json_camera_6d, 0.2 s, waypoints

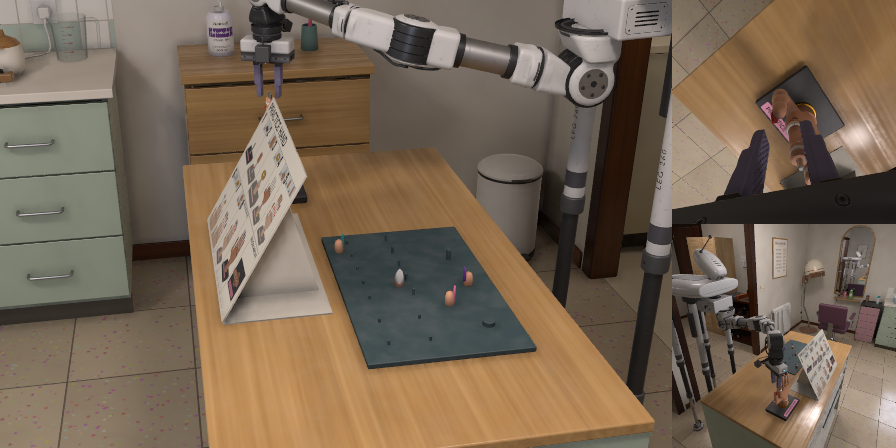R -150 -298 2040, 0 90 43, 98 9 -20, 31. Base. Camera 825, 0 -90 -43
{"arm": {"position": [-0.150, -0.298, 2.040], "rotation": [0.216, -0.418, 0.883, 0.976, 0.090, -0.197], "gripper": 0.031}, "base": [0.000, 0.000, 0.000]}

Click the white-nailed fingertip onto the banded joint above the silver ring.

{"arm": {"position": [-0.140, -0.317, 2.008], "rotation": [0.125, -0.424, 0.897, 0.992, 0.050, -0.115], "gripper": 0.033}, "base": [0.000, 0.000, 0.000]}
